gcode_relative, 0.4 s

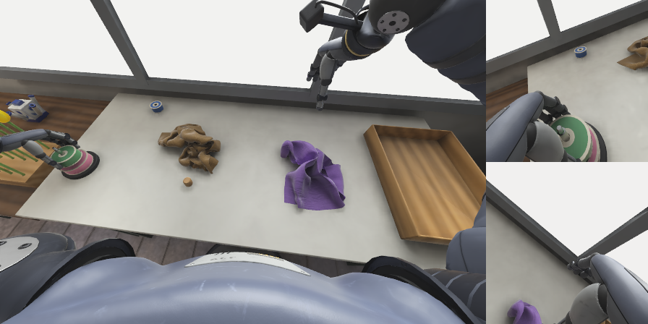R 503 -158 281, 0 0 -100, 100 0 0, 96, tips 15 -12 123, 21 106 124, 4 106 125, -13 107 122, -28 104 102. L 406 631 72, -1 -35 -94, -100 7 -1, 69, tips 15 4 125, 21 -79 125, 4 -81 125, -12 -76 122, -28 -77 109. Base. Head 3 58. Camera 119 5 534, 53 3 -85, 6 -100 0

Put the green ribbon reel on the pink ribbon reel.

T2 G91 G1 X0.5 Y0.3 Z-8.1 A0.0 B0.0 C0.0 S50.6
T2 M100 (thumb) -0.1 20.6 -1.0
T2 M100 (index) 0.6 -12.9 3.2
T2 M100 (middle) -0.3 -6.9 1.5
T2 M100 (ring) -0.6 -2.8 0.5
